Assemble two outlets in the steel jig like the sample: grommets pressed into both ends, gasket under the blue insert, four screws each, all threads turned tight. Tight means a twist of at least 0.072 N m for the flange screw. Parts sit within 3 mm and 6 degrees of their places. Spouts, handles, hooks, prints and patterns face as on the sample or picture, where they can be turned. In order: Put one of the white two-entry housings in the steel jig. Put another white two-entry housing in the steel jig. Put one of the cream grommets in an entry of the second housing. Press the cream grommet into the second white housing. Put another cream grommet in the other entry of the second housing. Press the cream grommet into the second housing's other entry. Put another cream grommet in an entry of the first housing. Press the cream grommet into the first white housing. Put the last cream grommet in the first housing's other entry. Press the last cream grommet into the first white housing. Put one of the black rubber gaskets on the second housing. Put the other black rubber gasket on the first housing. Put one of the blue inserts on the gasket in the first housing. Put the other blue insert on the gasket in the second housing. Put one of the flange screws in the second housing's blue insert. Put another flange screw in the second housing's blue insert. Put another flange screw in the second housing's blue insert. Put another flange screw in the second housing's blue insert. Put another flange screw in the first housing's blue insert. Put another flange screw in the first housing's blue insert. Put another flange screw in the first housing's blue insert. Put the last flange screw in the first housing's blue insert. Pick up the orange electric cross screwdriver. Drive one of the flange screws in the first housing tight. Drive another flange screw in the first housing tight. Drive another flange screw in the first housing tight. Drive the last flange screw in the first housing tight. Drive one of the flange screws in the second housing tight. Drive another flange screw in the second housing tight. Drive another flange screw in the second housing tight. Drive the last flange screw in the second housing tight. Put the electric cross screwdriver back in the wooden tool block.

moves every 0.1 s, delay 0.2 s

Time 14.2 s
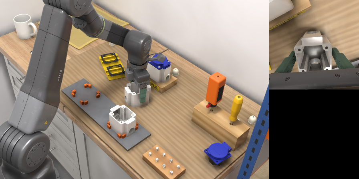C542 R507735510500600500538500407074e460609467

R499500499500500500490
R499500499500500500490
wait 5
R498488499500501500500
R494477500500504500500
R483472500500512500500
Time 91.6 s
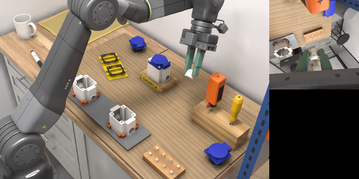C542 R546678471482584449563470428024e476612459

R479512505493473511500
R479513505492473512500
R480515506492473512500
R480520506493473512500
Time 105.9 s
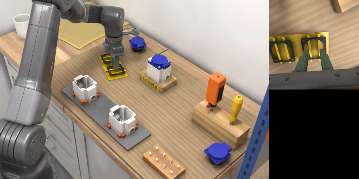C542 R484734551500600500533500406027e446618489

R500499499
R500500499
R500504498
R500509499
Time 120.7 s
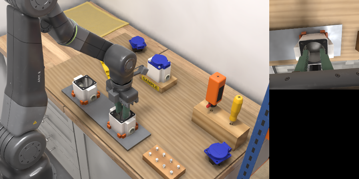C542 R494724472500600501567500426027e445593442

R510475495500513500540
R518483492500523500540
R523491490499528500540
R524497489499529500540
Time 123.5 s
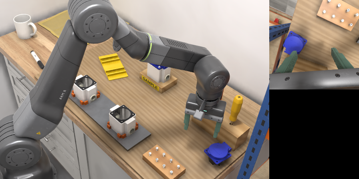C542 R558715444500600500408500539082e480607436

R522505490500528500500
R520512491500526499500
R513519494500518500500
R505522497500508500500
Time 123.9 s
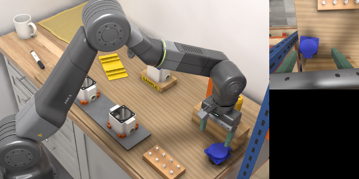C542 R568716440500600500433499574082e488612435

R500515500
R498505500
hold
hold
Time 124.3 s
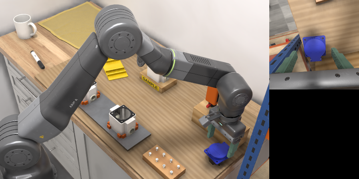C542 R572724438499600501446499584082e493617435

hold
hold
hold
R498498501
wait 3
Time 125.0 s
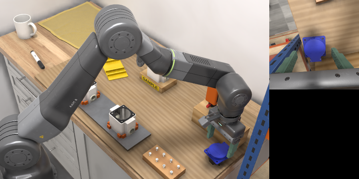C542 R572724438500600500446499584082e493616435

R499509501
R500519501
R500523501
R499520500
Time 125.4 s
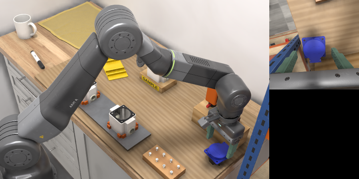C542 R572727438500600501446499584082e494617435

R498512500
R498505500
hold
hold
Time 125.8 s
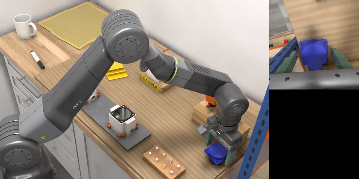C542 R572734439500600500446499584082e497620436

R499499500499500499476
hold
hold
hold
hold
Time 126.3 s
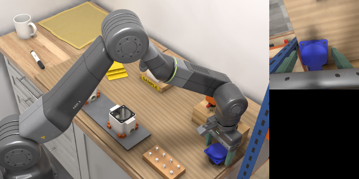C542 R572734439500600500446500584082e497620437

hold
hold
R498499500500500500493
R498499500500500500504
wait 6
R499486500
R497472501500498500500
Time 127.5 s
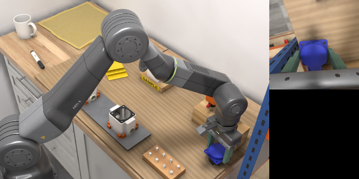C542 R572734439500600500446500584065e497620437

R493461503500490500500
R488459505500481500500
R485469506500475500500
R483484506500472500500
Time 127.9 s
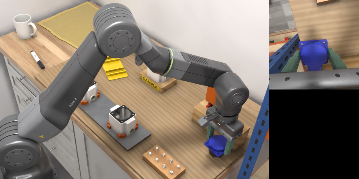C542 R571722439500600500438500578065e493616436

R482494507500471500500
R482496507500470500500
R482495508500470501500
R482496507500470501500
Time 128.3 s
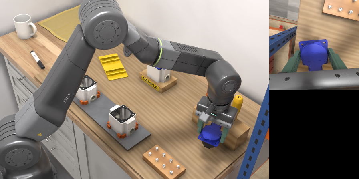C542 R564716442501600500411501546065e485610436

R482496507500470500500
R482496507500470500500
R482496507500470500500
R482496507500470500500
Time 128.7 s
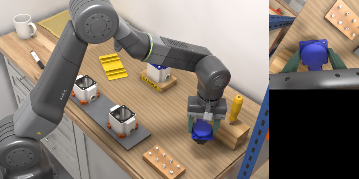C542 R558715445500600500400500509065e480606437

R482496507500470500500
R482496508500470500500
R482496507500471500500
R482495507500471500500
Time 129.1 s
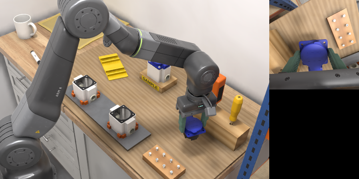C542 R550714448500600500406500465065e474603437

R482495507500470500500
R482496507500470501500
R482496507500470501500
R482496507500470500500
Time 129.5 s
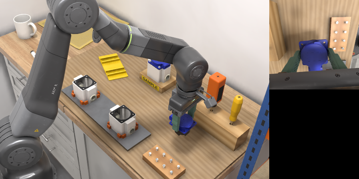C542 R542712451500600500435500424065e468600437

R483496507501470500500
R482496507500470500500
R483496507500470500500
R482496507500470500500
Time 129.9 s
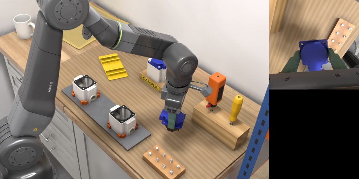C542 R535711455500600500474500404065e463598437

R482496506500470500500
R482496506500470500500
R482496507500470500500
R482496507500471500500
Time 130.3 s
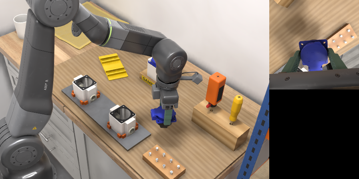C542 R529710457500600500513500401065e457596437

R483496507500470500500
R483497507500470500500
R483496507500470500500
R482496507500470501500
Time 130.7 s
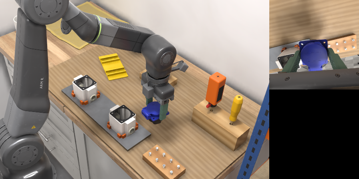C542 R521708461500600500559500419065e452594436

R482496507500470501500
R483496507500471500500
R483496506500470500500
R483496507501470500500
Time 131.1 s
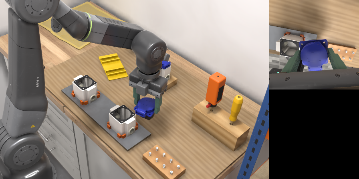C542 R514707464500600500588500452065e447593435

R482497507501470500500
R482497507500470500500
R483496507500470500500
R483496506500471500500
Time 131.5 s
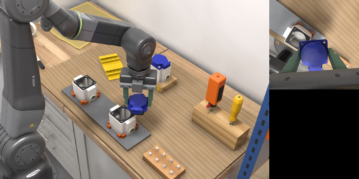C542 R506706467500600500600500495065e441591433

R483496506500471500500
R483497507500470500500
R483502507500470500500
R484508507500472500500
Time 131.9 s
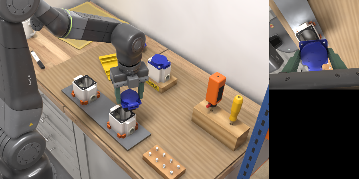C542 R499704470500600500592500538065e437590431

R490517504500482500500
R495523501500492501500
R499516500
hold
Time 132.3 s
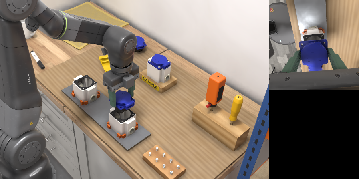C542 R494709472500600500575500566065e436590432

hold
hold
R500499500500500499500
hold
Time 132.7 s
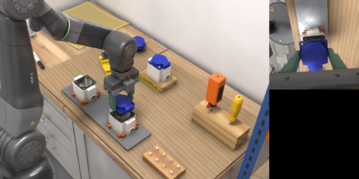C542 R494712472500600500574500567065e438591434

R499504500
R500510499
R501516499
R500519499
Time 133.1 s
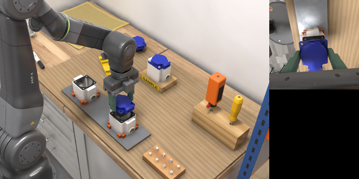C542 R494713472500600500574500567065e438591435

R499518499
R499515499
R500510500
R500505500
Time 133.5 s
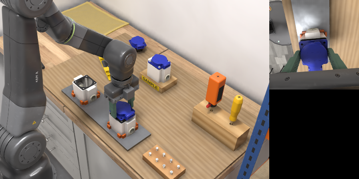C542 R494721472500600500574500567065e442592439

hold
R499500499
R499500499500499500516
hold
hold
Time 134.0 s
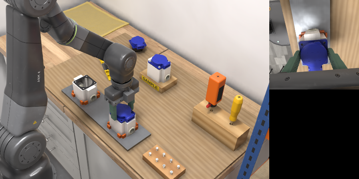C542 R494723472500600500574500567065e444593441

hold
hold
hold
hold
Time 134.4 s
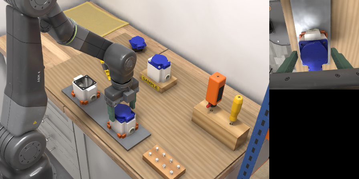C542 R494724472500600500574500567081e444593441

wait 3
R500500499
hold
R500500499
hold
hold
R500488500
R500477500
R499473499
R499476499
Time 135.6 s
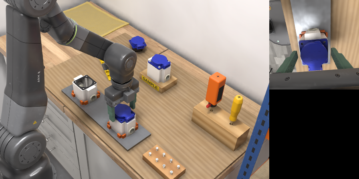C542 R494722472500600500574500568081e443593440

R500485500
R500494500
hold
hold
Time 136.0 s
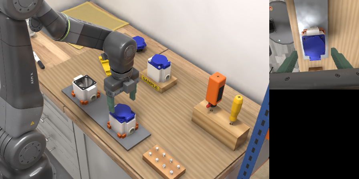C542 R494712472500600500574500568081e438591434

B500504500
B500517500
B500533500
B500544500
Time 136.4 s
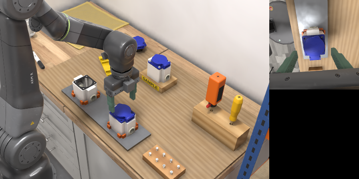C542 R494712472500600500574500568081e437591435

B500545501
B500535501
B500518500
hold
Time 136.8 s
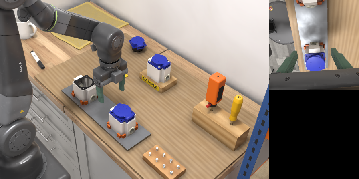C542 R483712485500600500574500568081e427591447

hold
hold
hold
hold
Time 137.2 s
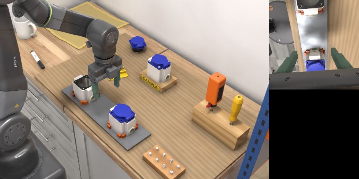C542 R481712488500600500574500568081e424591450

hold
hold
R503500512500501500500
R506500526500503500500
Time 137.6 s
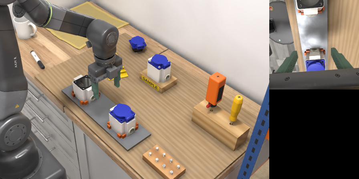C542 R480712488500600500574500568081e424591450

R510501540500505500500
R512501549500506500500
R513502553500506500500
R513501554501506500500
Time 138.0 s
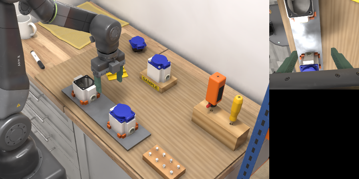C542 R483712498500600500576500565081e427593456

R513501553501506500500
R513501553501506500500
R513501553500506500500
R513501552500506500500
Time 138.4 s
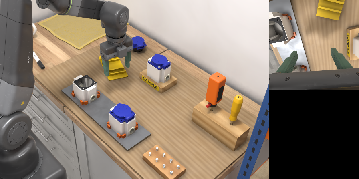C542 R489713521500600499582500557081e434598471

R513501552501506500500
R514500552501506500500
R513500553501506500500
R513501553501506499500
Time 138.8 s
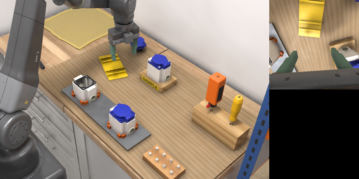C542 R495714544500600499587501550081e441607486

R513501552501506499500
R513501552501505500500
R513501552501505500500
R513502550500506500500
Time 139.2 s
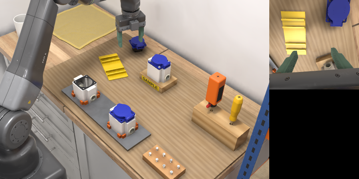C542 R500714567500600499591500542081e446620501

R511506542500505500500
R508513532501504500500
R505519519
R502521508
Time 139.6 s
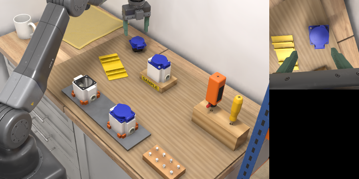C542 R506716588500600499594501534081e451640516

R501513501
R500504499
hold
hold
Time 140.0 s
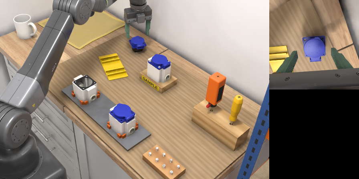C542 R507724593500600500595500533081e452649520

hold
hold
R501498497
hold
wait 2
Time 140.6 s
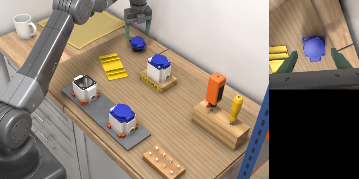C542 R507724593500600500595500533081e452648520

R499509499
R499519499
R500523499
R500520499
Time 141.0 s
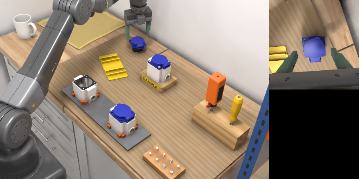C542 R507725593500600500595500533081e453649520

R500513498
hold
hold
hold
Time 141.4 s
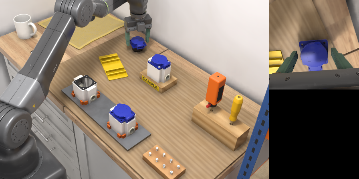C542 R507734593500600500595500533081e453652522

R500499499500500499478
hold
hold
hold
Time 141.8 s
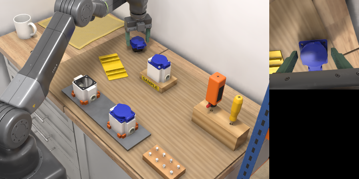C542 R507734593501600500594500533079e453651522

hold
hold
R500499498500500500493
R500499498500500500504
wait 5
R499487497
R497476494
R490471484501498500500
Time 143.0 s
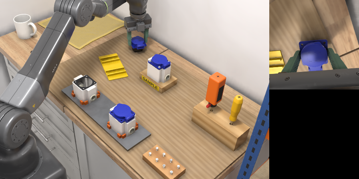C542 R507734593501600500594500533065e453651522

R483475473500496500500
R477479463500495500500
R474484457500494501500
R472486453500493501500
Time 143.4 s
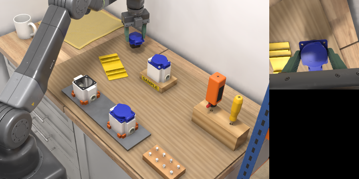C542 R504724587501600500594499535065e450639516

R472486453500493500500
R471486453499494500500
R471487454499494500500
R471487454499493500500
